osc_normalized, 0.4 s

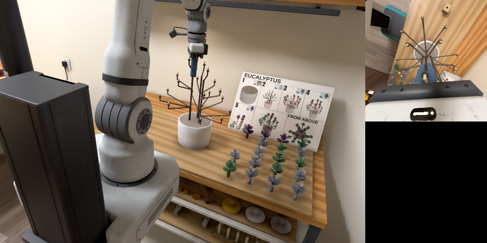R 493 4 1180, 0 1 -100, 86 50 0, 6. Base. Camera -368 -353 1466, 80 36 -48, 44 -90 5

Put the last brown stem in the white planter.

[0.003, 0.000, -0.057, 0.000, 0.000, 0.000, 1.00, 0.000, 0.000, 0.000]
